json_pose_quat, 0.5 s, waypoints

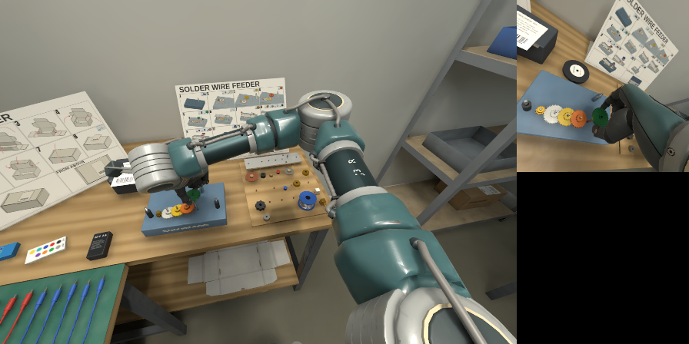R 529 -72 118, 0 0 -100, 81 -59 0, 21, tips 15 21 124, 15 71 126, 7 44 65, -10 42 57, -21 41 52. Base. Head -31 44. Camera 124 -45 553, 61 -37 -70, -52 -86 0
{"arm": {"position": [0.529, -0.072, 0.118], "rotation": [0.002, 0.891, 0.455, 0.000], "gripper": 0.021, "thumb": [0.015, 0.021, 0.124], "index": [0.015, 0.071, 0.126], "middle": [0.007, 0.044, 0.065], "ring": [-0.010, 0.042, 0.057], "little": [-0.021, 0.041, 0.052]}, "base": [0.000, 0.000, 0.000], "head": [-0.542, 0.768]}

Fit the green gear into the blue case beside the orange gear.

{"arm": {"position": [0.530, -0.072, 0.108], "gripper": 0.006, "thumb": [0.015, 0.029, 0.123], "index": [0.016, 0.064, 0.124], "little": [-0.021, 0.040, 0.052]}, "head": [-0.541, 0.769]}
